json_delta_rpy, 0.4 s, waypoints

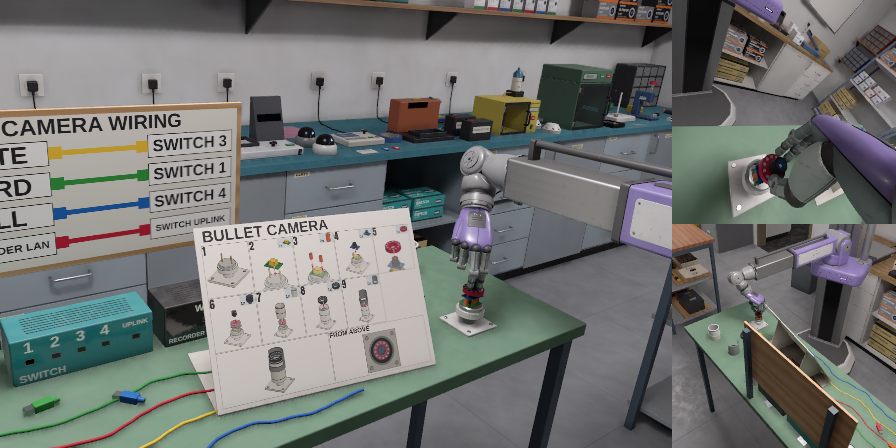R 621 -216 102, 0 0 -100, -36 93 0, 26, tips 15 27 122, 24 68 123, 7 68 123, -8 32 78, -18 32 70. Base. Camera 300 890 604, 47 -81 -35, -85 -53 8

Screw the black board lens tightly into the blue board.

{"arm": {"position": {"x": 0.1, "y": -0.1, "z": 0.0}, "rotation": {"roll": 0.0, "pitch": 0.1, "yaw": -0.1}, "grip": 0.14, "thumb": {"thumb_x": 0.1, "thumb_y": 6.9, "thumb_z": 0.0}, "index": {"index_x": 0.0, "index_y": -7.1, "index_z": 0.1}, "middle": {"middle_x": 0.0, "middle_y": -7.0, "middle_z": 0.0}, "ring": {"ring_x": 0.0, "ring_y": -0.2, "ring_z": -0.6}, "little": {"little_x": 0.4, "little_y": 0.0, "little_z": 0.3}}}
